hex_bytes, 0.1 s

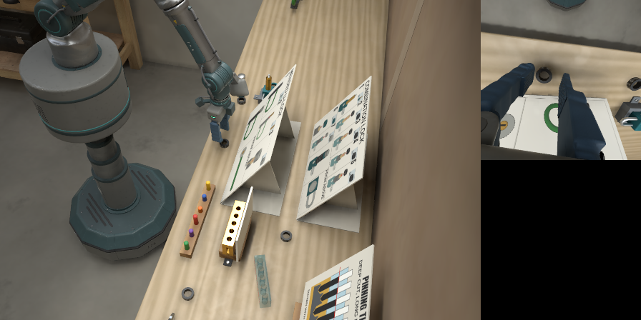R -70 1147 1096, 4 100 9, 40 -9 91, 45. Base. Camera 1200, -1 77 64, 100 1 0

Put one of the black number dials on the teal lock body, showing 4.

81C7D08127FB8047E680B800800800
